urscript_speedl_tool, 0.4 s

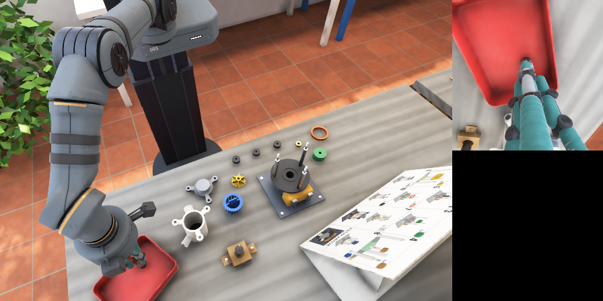R -246 672 167, 0 100 0, -99 0 12, 20. Base. Camera 1581, -3 81 58, 100 4 0

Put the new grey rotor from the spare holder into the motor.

speedl(in_tool([0.000, 0.000, -0.042, 0.00, 0.00, 0.00]), a=5)
rq_move(216)
set_base([0.000, 0.000, 0.000])
